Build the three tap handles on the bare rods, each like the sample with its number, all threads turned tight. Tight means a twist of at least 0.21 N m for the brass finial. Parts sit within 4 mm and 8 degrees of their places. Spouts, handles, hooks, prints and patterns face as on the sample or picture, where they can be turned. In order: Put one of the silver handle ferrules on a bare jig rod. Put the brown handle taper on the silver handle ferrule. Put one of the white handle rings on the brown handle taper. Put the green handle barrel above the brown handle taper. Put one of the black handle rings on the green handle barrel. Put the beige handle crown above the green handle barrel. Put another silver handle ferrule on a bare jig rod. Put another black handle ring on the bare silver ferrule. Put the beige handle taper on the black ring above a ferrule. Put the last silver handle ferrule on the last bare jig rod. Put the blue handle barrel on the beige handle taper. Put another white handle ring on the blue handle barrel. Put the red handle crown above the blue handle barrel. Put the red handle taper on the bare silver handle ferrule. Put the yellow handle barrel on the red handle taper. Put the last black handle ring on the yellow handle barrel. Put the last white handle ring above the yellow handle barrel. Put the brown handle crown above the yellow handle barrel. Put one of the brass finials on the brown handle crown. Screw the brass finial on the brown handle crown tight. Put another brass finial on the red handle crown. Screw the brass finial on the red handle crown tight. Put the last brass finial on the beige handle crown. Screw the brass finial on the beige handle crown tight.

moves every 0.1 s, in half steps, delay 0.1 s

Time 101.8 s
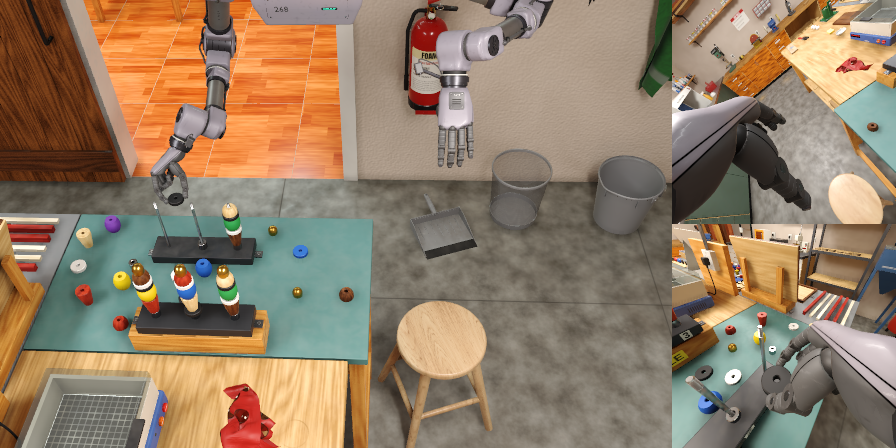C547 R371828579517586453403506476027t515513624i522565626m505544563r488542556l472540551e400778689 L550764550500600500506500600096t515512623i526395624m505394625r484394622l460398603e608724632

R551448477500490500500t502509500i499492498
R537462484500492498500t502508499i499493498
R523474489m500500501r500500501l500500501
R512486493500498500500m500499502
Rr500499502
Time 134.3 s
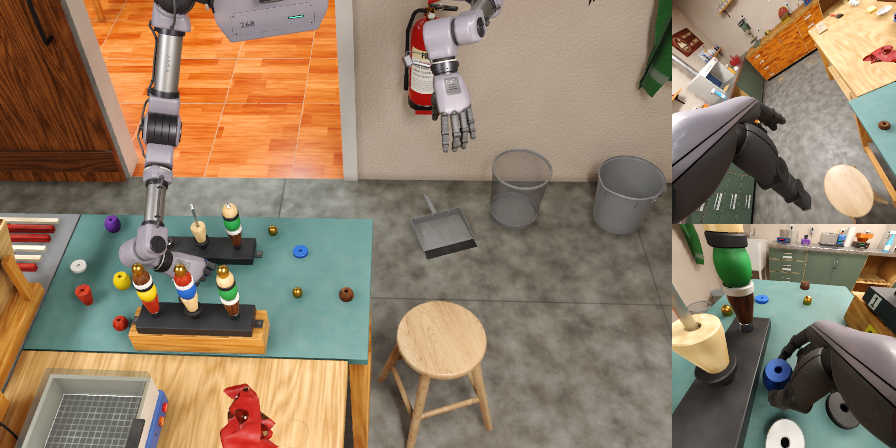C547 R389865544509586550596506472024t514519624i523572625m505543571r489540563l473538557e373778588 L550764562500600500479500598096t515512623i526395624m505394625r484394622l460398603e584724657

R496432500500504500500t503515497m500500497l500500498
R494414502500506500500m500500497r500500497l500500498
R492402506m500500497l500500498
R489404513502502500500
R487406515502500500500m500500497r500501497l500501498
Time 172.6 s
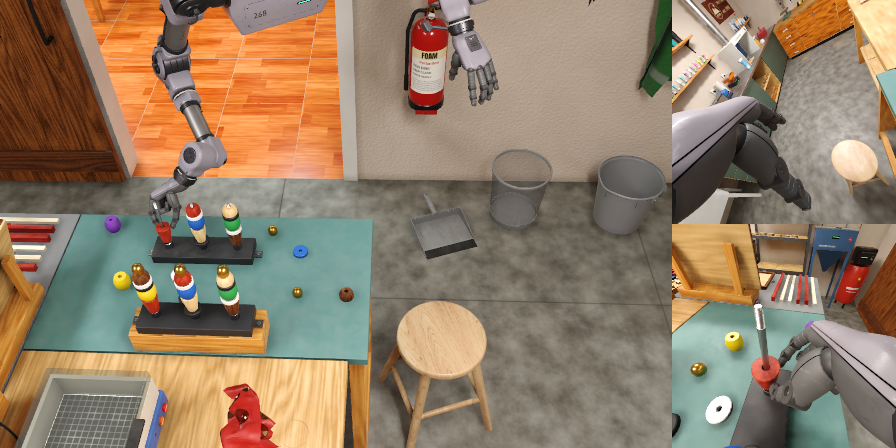C547 R363846572497586449403509521013t516527623i522564624m505544563r488543556l472540551e368773661 L568764604500600500455500589096t515512623i526395624m505394625r484394622l460398603e578724704

R467472524500472502500t499491501i501509501m500499505r500498504l500499504
R452474509500468502500t500491500i501511500m500498507r500497506l501498505
R435482486500470502500t500490500i501511500m500499509r500498507l501498506
R426492462500474502500m500500506r500499506l500499504
R422506441500480502500m500501504r500500504l500500503
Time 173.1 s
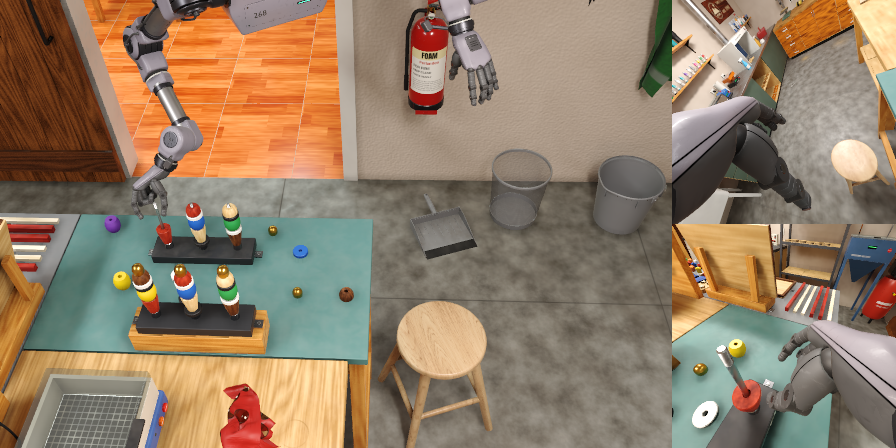C547 R351841574509586450400507496032t515514624i523579625m505543571r489540562l473538557e350759666 L568764604500600500455500589096t515512623i526395624m505394625r484394622l460398603e578724705

R428522428500484502500r500500503l500500502
R437534420500482502500
R447540419498480502500m500500501
R456542427498480502500
R468538442500482500500
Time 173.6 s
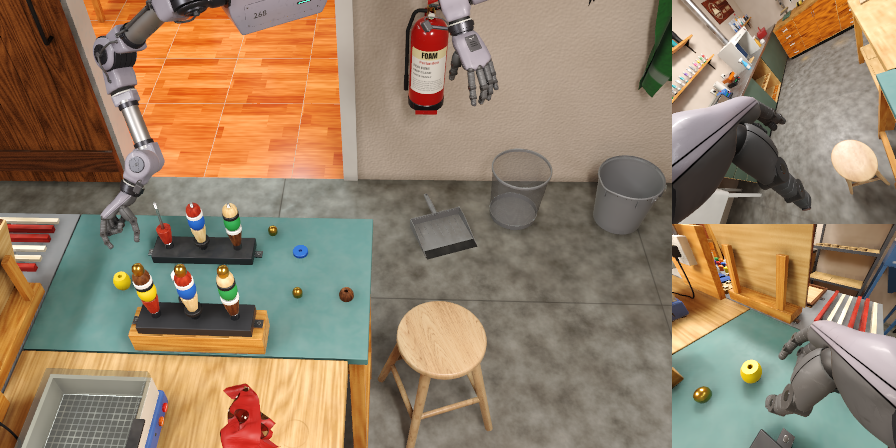C547 R334848553516586452403506477036t515511624i524581625m505544574r489540566l473537559e335756646 L568764604500600500455500589096t515512623i526395624m505394625r484394622l460398603e578724705

R480526459500486500500
R488516475500492502500
R495510490
R500504498
hold
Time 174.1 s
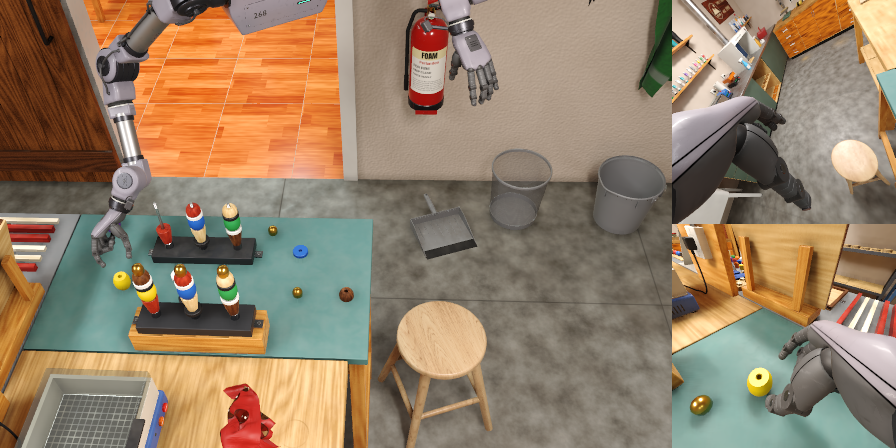C547 R330854545520586454405505469036t515511624i524581625m505543574r489540566l473537559e338760638 L568764604500600500455500589096t515512623i526395624m505394625r484394622l460398603e578724705

hold
hold
R505516484500498500500
R508532467
R512540463
R508542471502500500500
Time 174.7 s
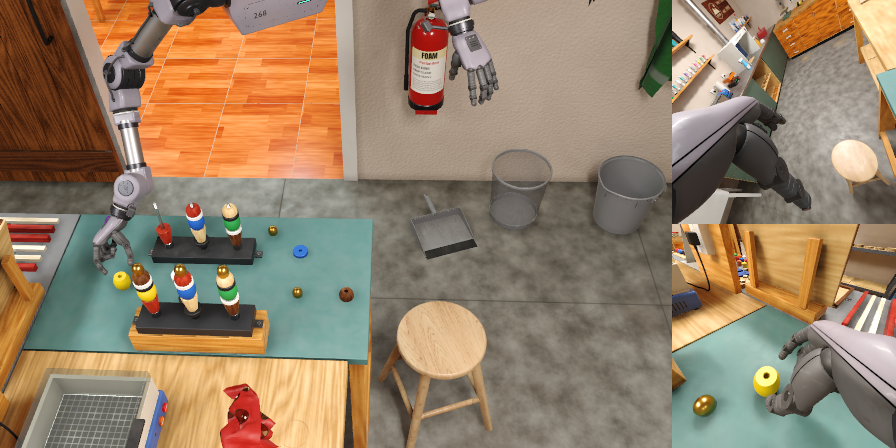C547 R332858541521586454405505468036t515511624i524581625m505543574r489540566l473537559e341764635 L568764604500600500455500589096t515512623i526395624m505394625r484394622l460398603e577724705

R507534482
R504524492
hold
R500504500
hold
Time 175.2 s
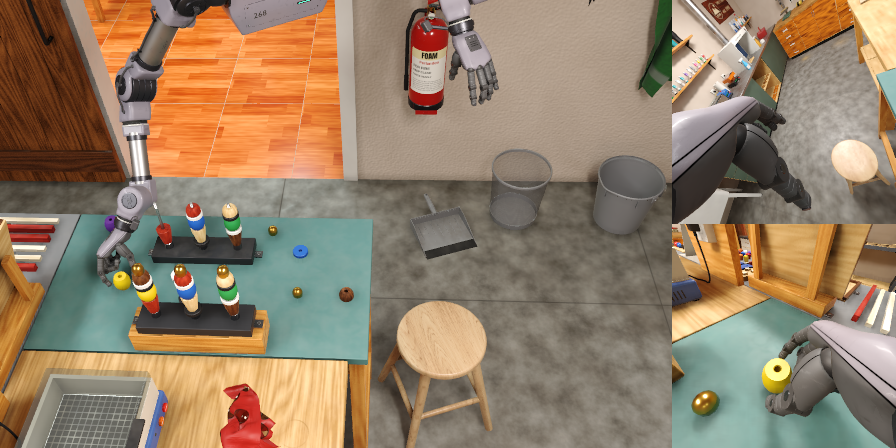C547 R333865538521587454406506468036t515511624i524581625m505543574r489540566l473537559e349771630 L568764604500600500455500589096t515512623i526395624m505394625r484394622l460398603e577724705

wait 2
Rt501503500i500497500
Rt500505500i499495500
hold
Rt500504500i500496500
Rt500503500i499496500
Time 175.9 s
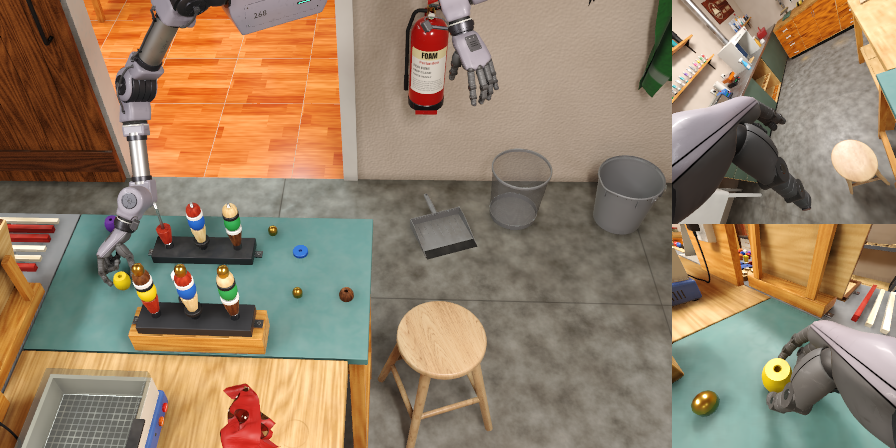C547 R333865538521587454405506468029t515516624i523576625m505543574r489540566l473537559e349771630 L568764604500600500455500589096t515512623i526395624m505394625r484394622l460398603e578724705

Rt500503500i499496500
Rt500504500i500496500
Rt500501500i500499500
Rt501506499i500495499m500500499r500500499l500500499
Rt501511498i499489498m500500497r500500497l500500498
Rt501514498i499486497l500500497
Rm500500497r500500497
R500486500t502515498i499486497m500500497r500500497l500500498
R500464500m500500497l500500498
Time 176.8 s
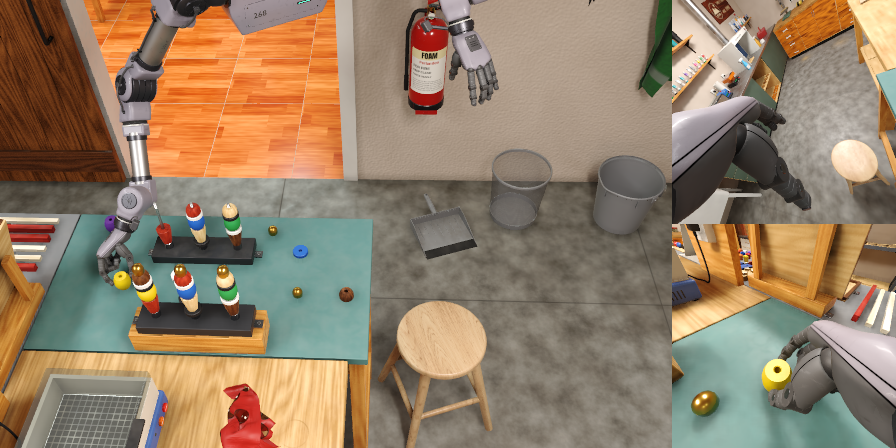C547 R333865538521587454405506468024t514519624i523572625m505544571r489540563l473538557e349771630 L568764604500600500455500589096t515512623i526395624m505394625r484394622l460398603e578724705

R504438498500502500500m500500497r500500497l500500498
R514416493500504500500
R524408493500506500500m500500497r500501497l500501498
R530402494500508500500
R536404500500508500500
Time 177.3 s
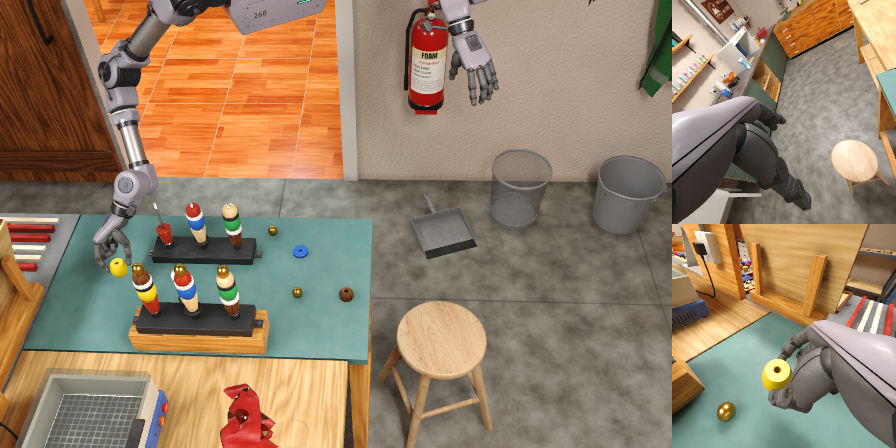C547 R336847537519586454405506471024t514519624i523573625m505544567r488541559l473538554e338761633 L568764604500600500455500589096t515512623i526395624m505394625r484394622l460398603e578724705

R540408506500510500500i499485497m500500497r500501498l500501498
R543412515500512500500
R548412527500512500500
R550418537500514500500m500501499r500501499l500501499
R551426545500514500500
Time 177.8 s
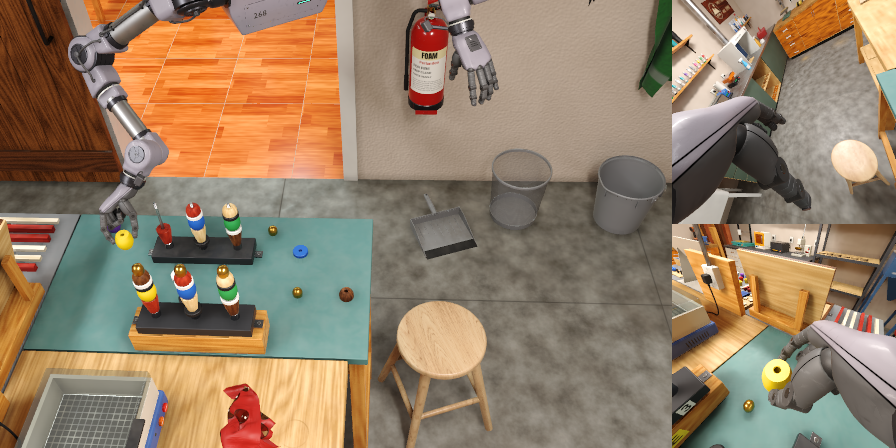C547 R347822540515587452402506480024t514519624i523572626m505544563r488542556l472539551e325744630 L568764604500600500455500589096t515512623i526395624m505394625r484394622l460398603e578724705

R549438555500514500500
R544452567498516500500
R541472580498516498500
R531490586500514498500
R521506585500512500500
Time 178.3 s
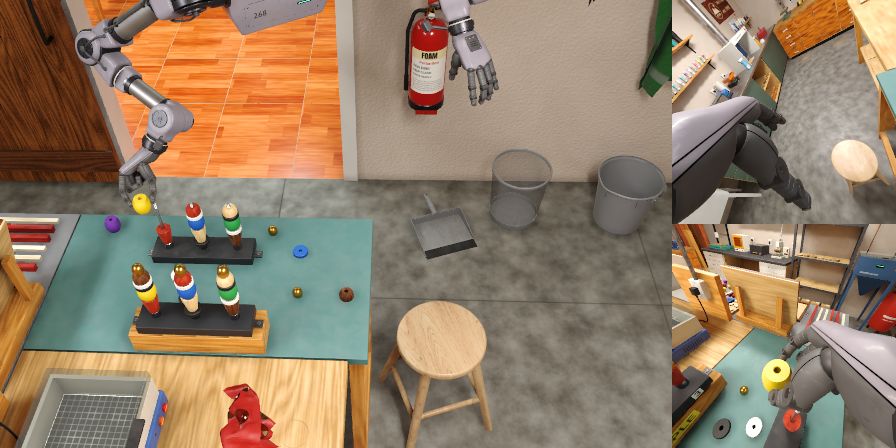C547 R359807558508587451400506494024t514519624i523572626m505545563r488543555l472540551e330749644 L568764604500600500455500589096t515512623i526395624m505394625r484394622l460398603e578724705

R512516573498508500500
R507518556498506500500
R502512534
R503508518500502500500
hold
